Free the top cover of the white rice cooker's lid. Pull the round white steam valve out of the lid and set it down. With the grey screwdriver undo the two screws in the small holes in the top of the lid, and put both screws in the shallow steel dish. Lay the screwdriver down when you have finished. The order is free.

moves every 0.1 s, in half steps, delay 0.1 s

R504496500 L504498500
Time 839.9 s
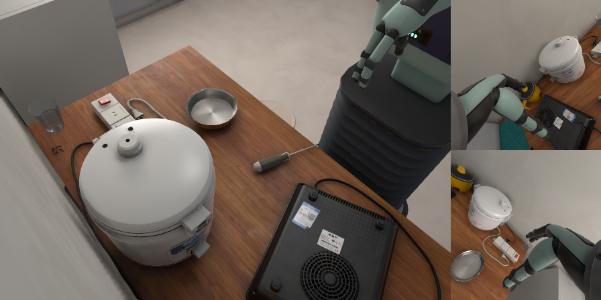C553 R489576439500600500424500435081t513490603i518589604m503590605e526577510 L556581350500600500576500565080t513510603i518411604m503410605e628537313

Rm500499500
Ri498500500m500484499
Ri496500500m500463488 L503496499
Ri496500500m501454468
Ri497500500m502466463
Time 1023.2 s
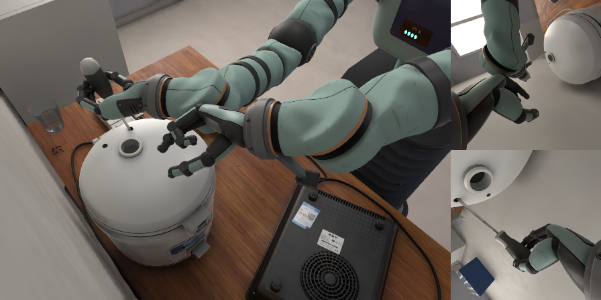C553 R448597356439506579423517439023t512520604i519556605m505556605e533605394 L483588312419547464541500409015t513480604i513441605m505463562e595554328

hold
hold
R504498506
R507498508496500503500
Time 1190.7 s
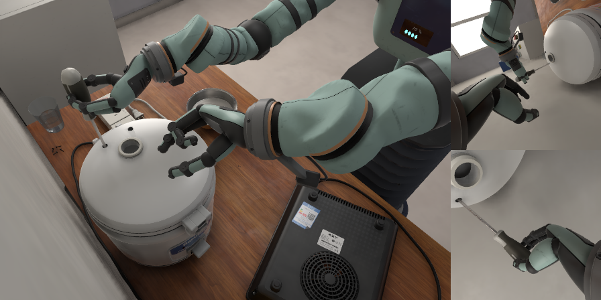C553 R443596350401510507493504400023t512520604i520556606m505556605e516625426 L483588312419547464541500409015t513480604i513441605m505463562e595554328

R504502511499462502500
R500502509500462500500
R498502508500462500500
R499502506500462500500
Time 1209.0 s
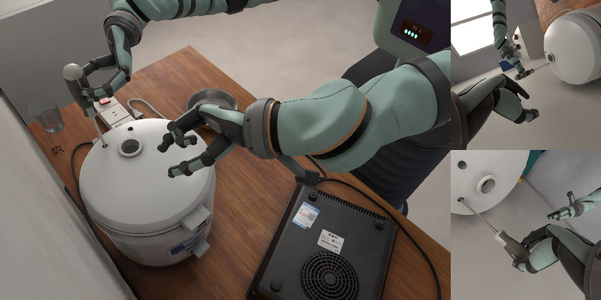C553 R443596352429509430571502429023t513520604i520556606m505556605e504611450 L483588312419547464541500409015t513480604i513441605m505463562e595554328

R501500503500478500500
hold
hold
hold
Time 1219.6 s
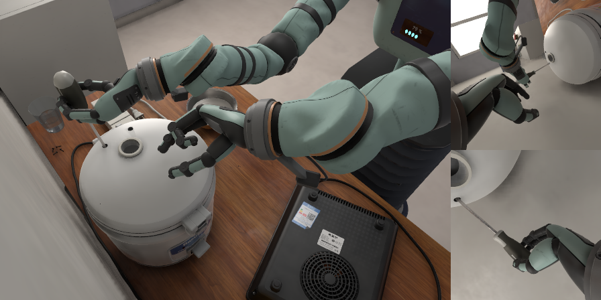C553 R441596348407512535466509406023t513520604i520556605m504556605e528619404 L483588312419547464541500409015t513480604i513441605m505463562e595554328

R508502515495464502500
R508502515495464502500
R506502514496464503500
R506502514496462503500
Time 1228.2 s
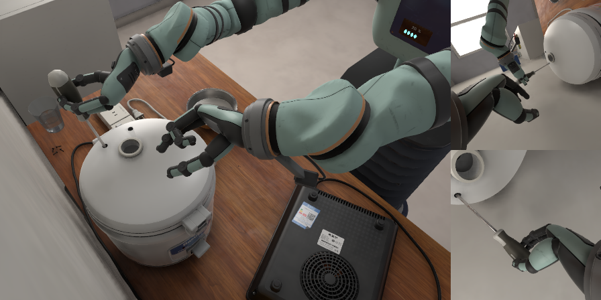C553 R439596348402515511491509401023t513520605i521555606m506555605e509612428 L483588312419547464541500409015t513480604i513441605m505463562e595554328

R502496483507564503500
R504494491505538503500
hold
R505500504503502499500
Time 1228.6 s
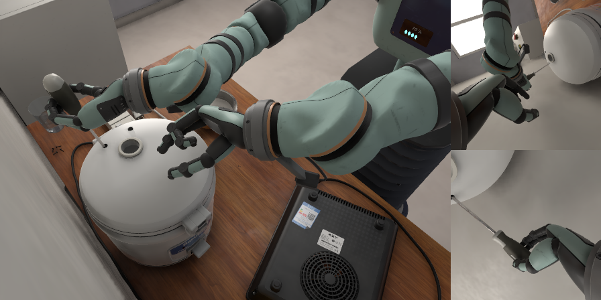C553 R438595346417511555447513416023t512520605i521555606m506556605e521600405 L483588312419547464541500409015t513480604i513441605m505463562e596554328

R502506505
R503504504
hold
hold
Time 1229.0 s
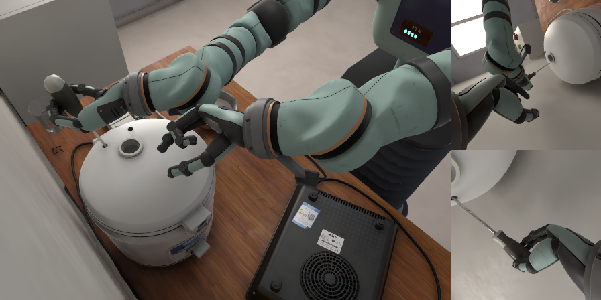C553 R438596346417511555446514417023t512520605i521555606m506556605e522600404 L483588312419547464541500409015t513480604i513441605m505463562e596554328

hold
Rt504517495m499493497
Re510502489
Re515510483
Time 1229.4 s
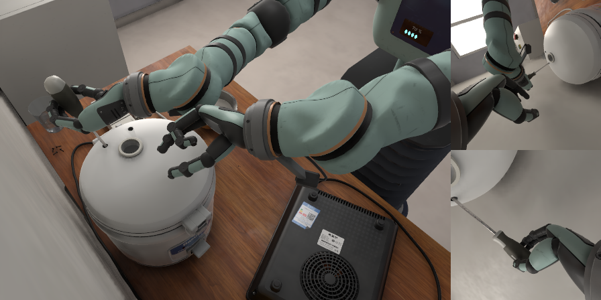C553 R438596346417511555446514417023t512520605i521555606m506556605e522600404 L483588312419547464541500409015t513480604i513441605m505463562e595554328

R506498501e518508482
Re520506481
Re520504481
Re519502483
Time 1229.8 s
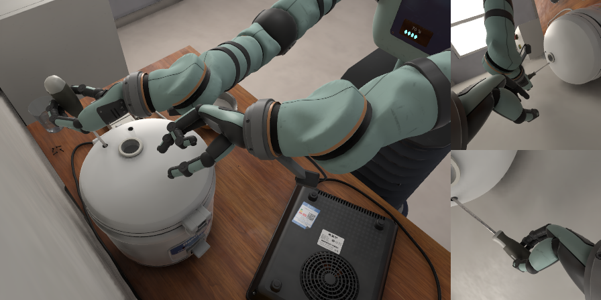C553 R438596346417511555446514417023t512519604i521555605m506556605e525603401 L483588312419547464541500409015t513480604i513441605m505463562e595554328

hold
R503498504
hold
hold
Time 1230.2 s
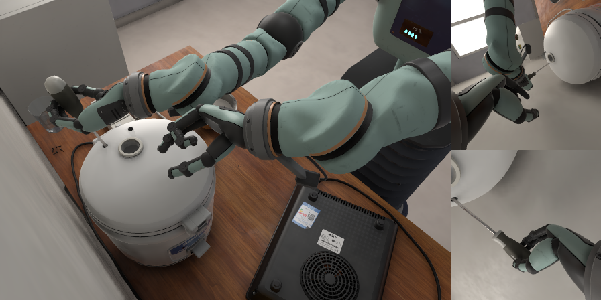C553 R438597346417511555446514417023t512519604i521555605m506556605e527604399 L483588312419547464541500409015t513480604i513441605m505463562e595554328

Rt505518496
R506498505
R508498506496500503500
R509498509495494502500
R512500512495478502500
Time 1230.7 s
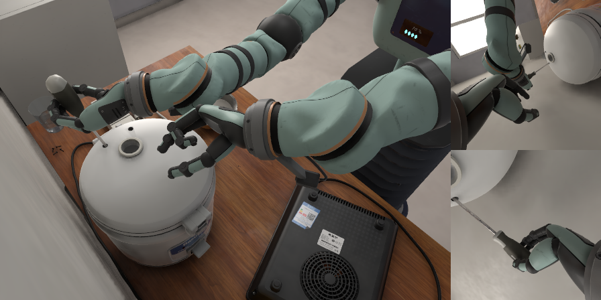C553 R439596346417511555446513417023t512519605i521555605m506556605e527605399 L483588312419547464541500409015t513480604i513441605m505463562e595554328

R510500516495468502500
R509500518495466502500
R510502516495464502500
R510502516495464502500
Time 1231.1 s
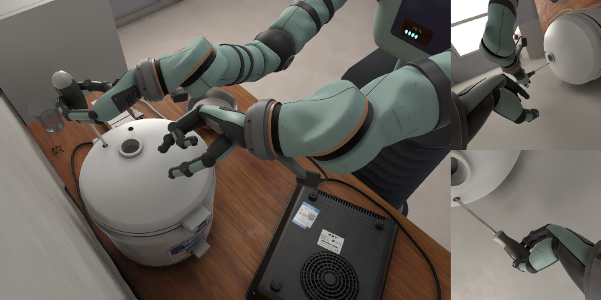C553 R440596348408512537464509407023t512520605i520555606m505555605e526619407 L483588312419547464541500409015t513480604i513441605m505463562e595554328

R508502515495464502500
R506502514495464502500
R506502514496462503500
R507502517496462503500t506519495i498490497
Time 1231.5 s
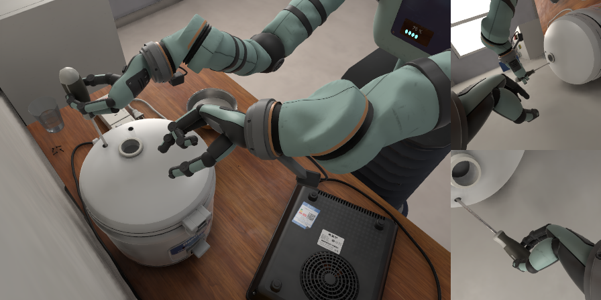C553 R442596350401511510491504401023t512519605i520555606m505555605e523628417 L483588312419547464541500409015t513480604i513441605m505463562e595554328

R506502516496464503500
R502502510499464502500
R501502507500462500500
R501502507500460500500
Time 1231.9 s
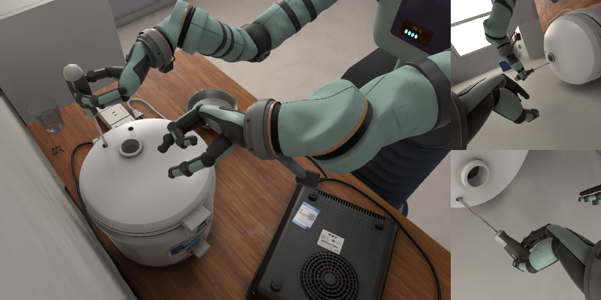C553 R443596351402509482518502402023t513520605i519556606m505556605e517630430 L483588312419547464541500409015t513480604i513441605m505463562e595554328

R500500509500460500500
R500500509501462498500
R500502509501462498500
R500500509501462498500
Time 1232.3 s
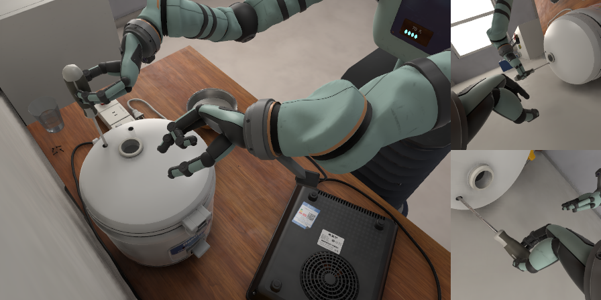C553 R443596352411508456545502411023t513520605i519556606m505556605e510623443 L483588312419547464541500409015t513480604i513441605m505463562e595554328

R498500508500462500500
R497502505500462500500
R498500504500462500500
R498500504500462500500
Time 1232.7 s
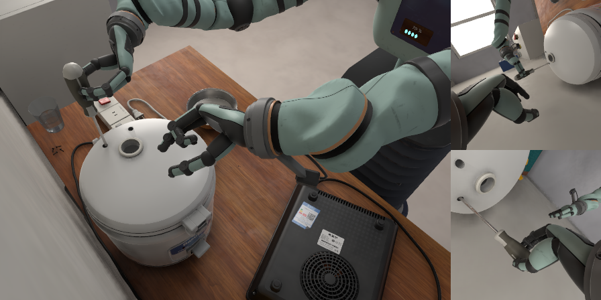C553 R443596353426509433568502426023t513520605i519556606m505556605e507618444 L483588312419547464541500409015t513480604i513441605m505463562e595554328

R501500503500470500500
R502500501500484500500
hold
Rt504517495
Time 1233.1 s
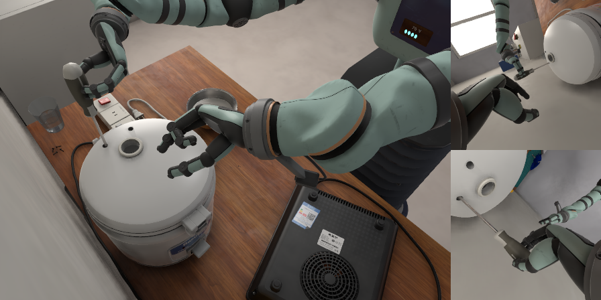C553 R443596353442508419582502442023t513520605i519556606m505556605e506612439 L483588312419547464541500409015t513480604i513441605m505463562e595554328

R504500500
hold
hold
R503492499
R504488497503504499500
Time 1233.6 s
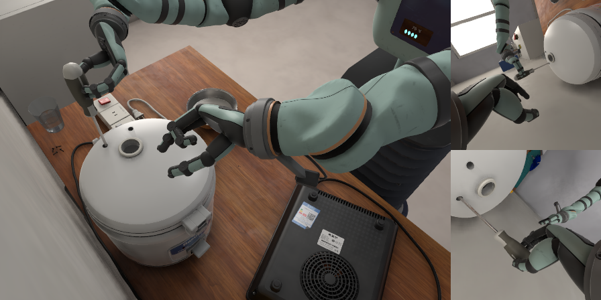C553 R443596353442508419582502442023t513520605i519556606m505556605e506612439 L483588312419547464541500409015t513480604i513441605m505463562e595554328

R504490495504524497500
R506492492504546497500
R505492489505560498500
R508494484507566499500
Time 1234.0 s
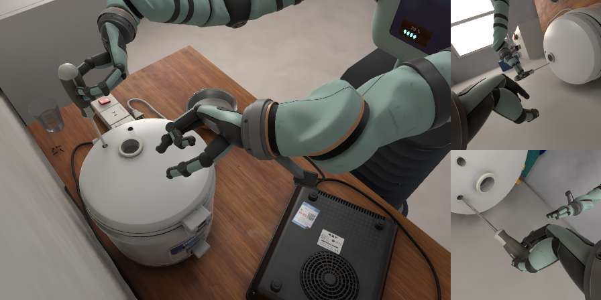C553 R441595352425513436565503424023t515520605i520556606m505555605e506615443 L482588312419547464541500409015t513480604i513441605m505463562e595554328

R508496479506568501500t501517495m499494498
R502494477504574502500
R497494479504580502500
R494494480505588503500
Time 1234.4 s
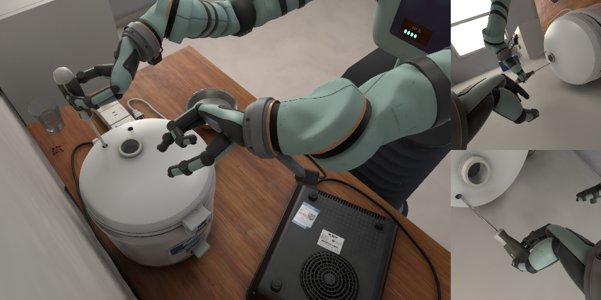C553 R440595349402515484517507402023t514520605i520556606m505555605e508618438 L483588312419547464541500409015t513480604i513441605m505463562e595554328

R494496480507592503500
R499496479508582502500
R502494483508568502500
R504494491505542503500
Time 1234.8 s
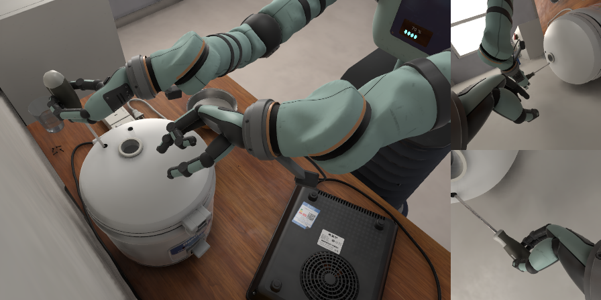C553 R438595347411513545457512411023t513520604i520555605m505556605e519611410 L483588312419547464541500409015t513480604i513441605m505463562e595554328

R505496498
R504502502
R502506505
hold
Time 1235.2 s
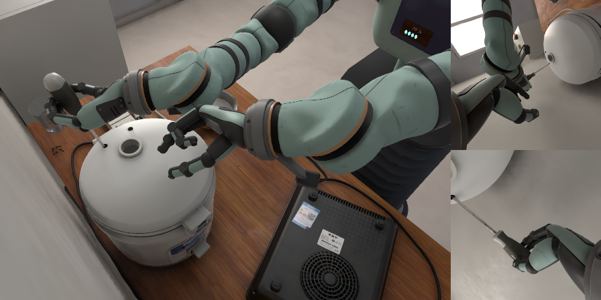C553 R438596346418511556446513417023t513520604i520555605m505556605e524601401 L483588312419547464541500409015t513480604i513441605m505463562e596554328

hold
R505498503
R505498503500500500500
hold
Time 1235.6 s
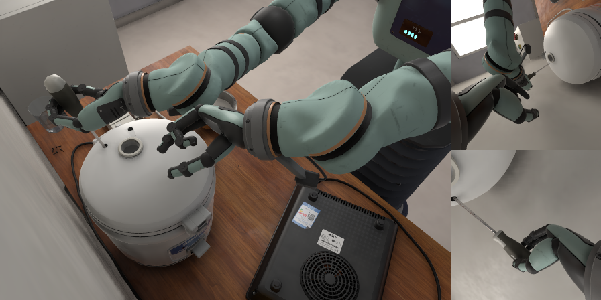C553 R438596346418511555446513417023t513520604i520555605m505556605e524602402 L483588312419547464541500409015t513480604i513441605m505463562e596554328

hold
R503500504
R504502502
R505502503
R506500505499500502500
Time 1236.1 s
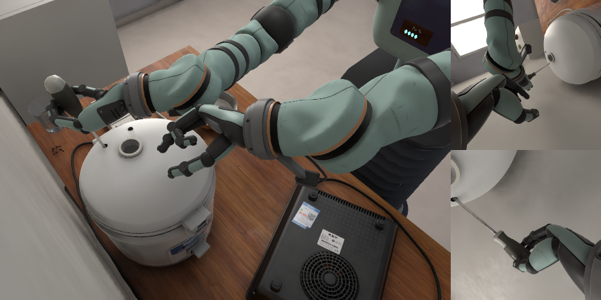C553 R438597346418511555446513417023t512520604i519555605m505556605e524602402 L483588312419547464541500409015t513480604i513441605m505463562e595554328

R507500508496498503500
R509500513494486504500
R510502516495472502500
R510502516495466502500
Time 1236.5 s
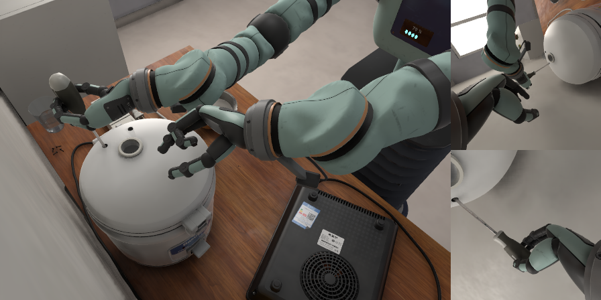C553 R440596347413511549452510413023t512520604i519555605m505556605e523608405 L483588312419547464541500409015t513480604i513441605m505463562e595554328

R510502516495464502500
R510502516495464502500
R508504515496464503500
R506504514496464503500
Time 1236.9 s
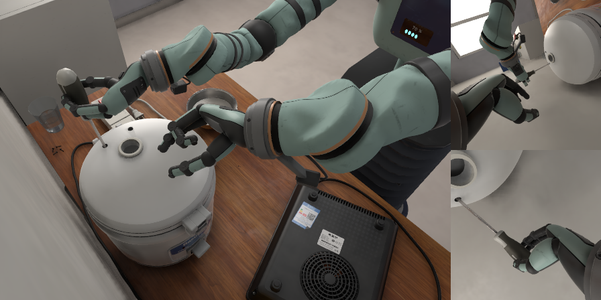C553 R441596349403511523477505403023t512520604i519555606m504556605e518620418 L483588312419547464541500409015t513480604i513441605m505463562e595554328

R506502514497462501500
R508504515497462501500
R508504515496462503500
R504504511499462502500
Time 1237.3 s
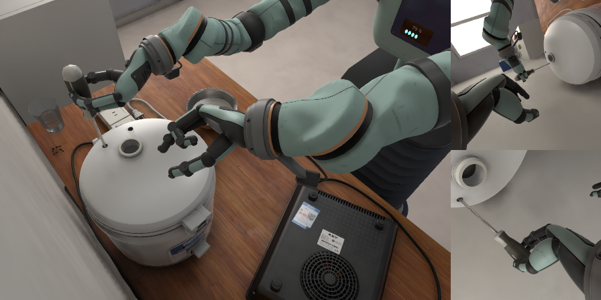C553 R443596351401509495505502400023t512520604i519556606m504556605e513624431 L483588312419547464541500409015t513480604i513441605m505463562e595554328

R501502507500462500500
R499502506501462498500
R499504506501462498500
R501504507502462501500
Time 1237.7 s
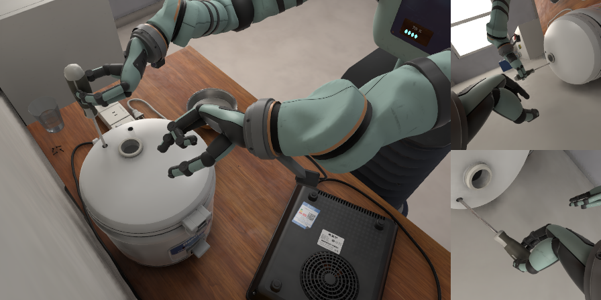C553 R443596352406508468532502405023t512520604i519556606m504556605e508619445 L483588312419547464541500409015t513480604i513441605m505463562e595554328

R498502508503462499500
R496502509501462498500
R496502509501464498500
R499502506501462498500
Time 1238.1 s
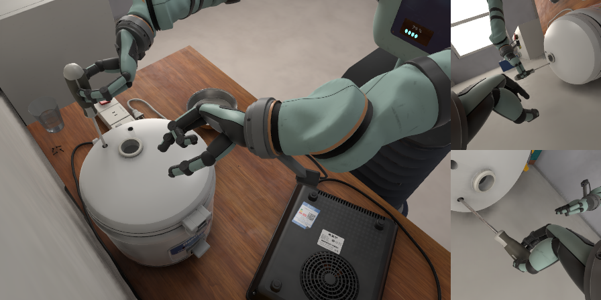C553 R443596352418509444556502417023t512520604i519556606m504556605e503607456 L483588312419547464541500409015t513480604i513441605m505463562e595554328

R501502503500460500500
R499502502499462502500
R499502502502464501500
R502500501502476501500
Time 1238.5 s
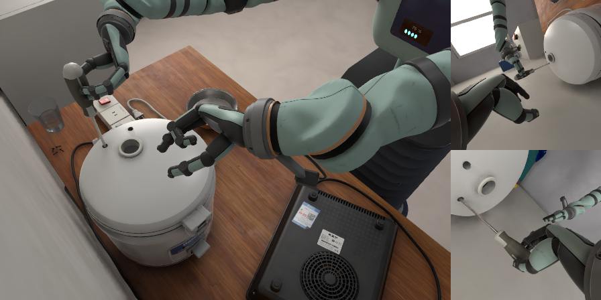C553 R442596353436508423577502436023t512520604i519556606m504556605e504609449 L483588312419547464541500409015t513480604i513441605m505463562e595554328

hold
hold
R504494500
R504488500500502500500
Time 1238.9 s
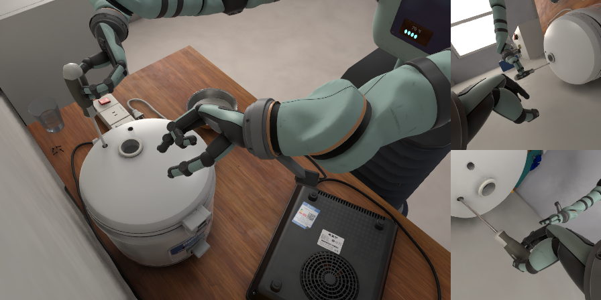C553 R443596353442509419581502442023t513520604i519556606m504556605e504607445 L483588312419547464541500409015t513480604i513441605m505463562e595554328

R504490495503522499500
R504494491506544496500
R506494492505548498500
R508494493503546499500t501518495
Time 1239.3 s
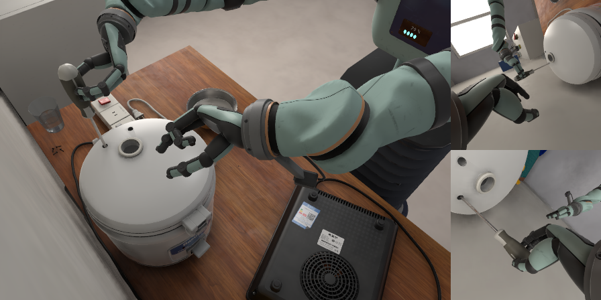C553 R441595352426512434567503426023t514520604i519556606m505555605e503607450 L483588312419547464541500409015t513480604i513441605m505463562e595554328

R507496490503542499500
R506496487504540500500
R507496481504550500500e511548441
R499496479504570500500t500517496e525572394
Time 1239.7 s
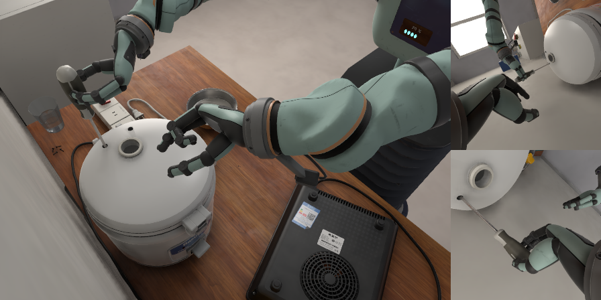C553 R442595350409514462539506408023t514520604i519556606m505555605e502601453 L483588312419547464541500409015t513480604i513441605m505463562e595554328

R492496480505586503500
R492496480507594503500
R496496480507592503500
R501496480507578503500
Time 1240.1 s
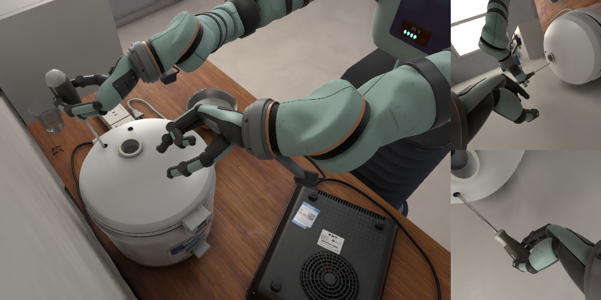C553 R438596348404514524478510403023t513519605i519555605m505555605e509611427 L483588312419547464541500409015t513480604i513441605m505463562e595554328

R504494487507558503500
R507494495505530503500
R506498501
R502504505
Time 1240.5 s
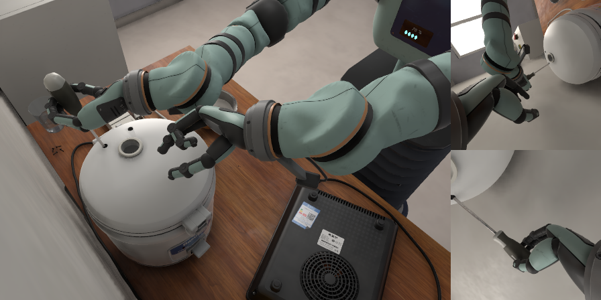C553 R438595346418511556446513417023t512519605i519555605m505555605e521599405 L483588312419547464541500409015t513480604i513441605m505463562e596554328

R502506505t503518495
hold
hold
hold
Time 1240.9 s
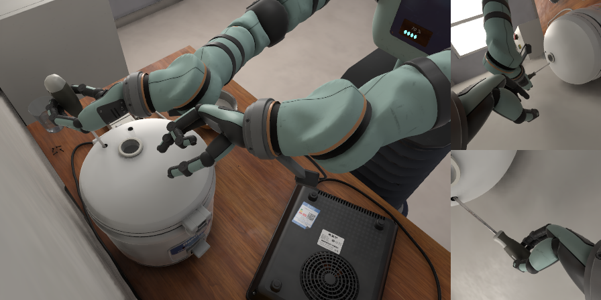C553 R438597346418511556446513417023t512520605i519555605m505555605e521600404 L483588312419547464541500409015t513480604i513441605m505463562e596554328

R504498502
Re513504486
Re520512481
Re519510483
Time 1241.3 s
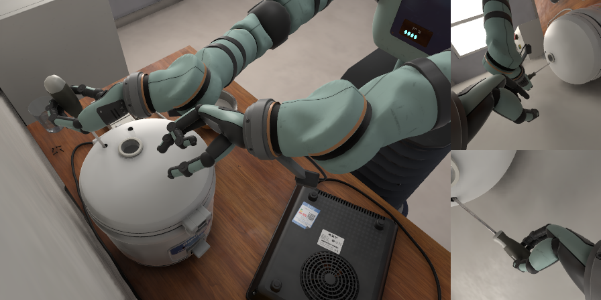C553 R438597346418511556446513417023t512520605i519555605m505556605e522600403 L483588312419547464541500409015t513480604i513441605m505463562e595554328

Re519506483
hold
hold
hold
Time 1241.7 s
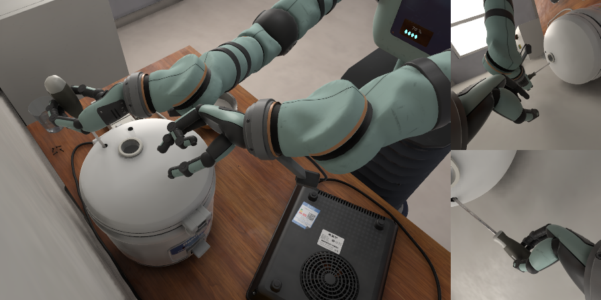C553 R438597346418511556446513417023t512520605i519555605m505556605e525603401 L483588312419547464541500409015t513480604i513441605m505463562e595554328

R504498506
R505498507497500501500
R509498509496496503500
R512500512494484504500
R510500516494470504500t505518496
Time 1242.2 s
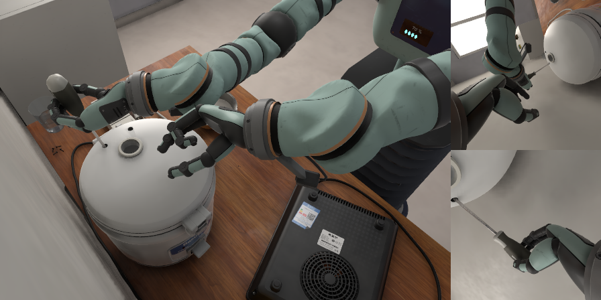C553 R439596346417511554447512416023t511520604i519555605m505556605e525606402 L483588312419547464541500409015t513480604i513441605m505463562e595554328

R510500516495464502500
R510500516497464501500
R508502515496464503500
R508502515495464502500
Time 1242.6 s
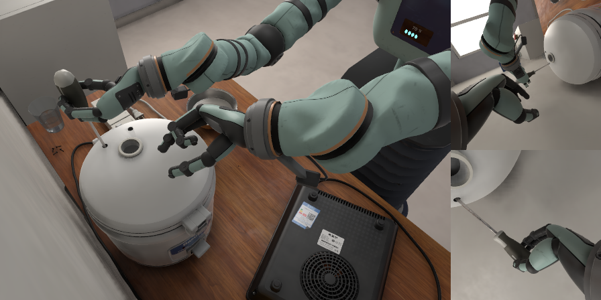C553 R441596348406511532469507405023t512520605i519555606m504556605e521620413 L483588312419547464541500409015t513480604i513441605m505463562e595554328

R508502515496464503500
R506502514496462503500
R506502514496462503500
R506502514497462501500
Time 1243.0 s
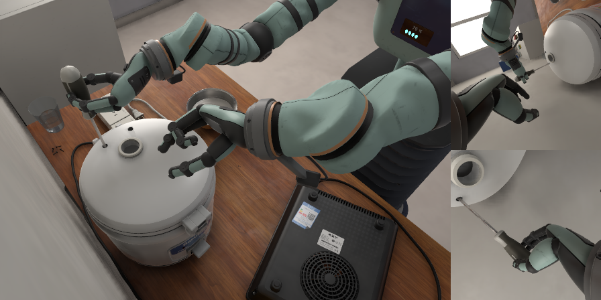C553 R442596350401510504496503400023t512520605i519555606m504556605e517626426 L483588312419547464541500409015t513480604i513441605m505463562e595554328

R504502511500462500500
R501502507500462500500
R501502507500462500500
R499502506500462500500
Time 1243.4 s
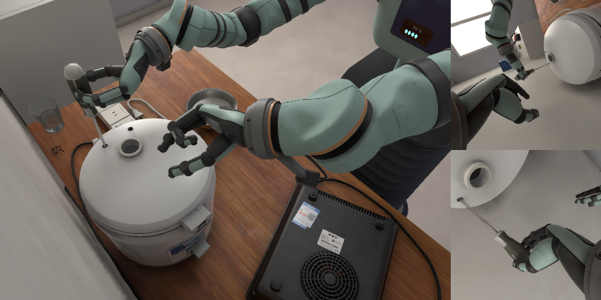C553 R443596352403509477523502403023t512520605i519556606m504556605e511624440 L483588312419547464541500409015t513480604i513441605m505463562e595554328

R499502506501462498500
R498502508503462499500
R498502508503462499500
R497500507501462498500
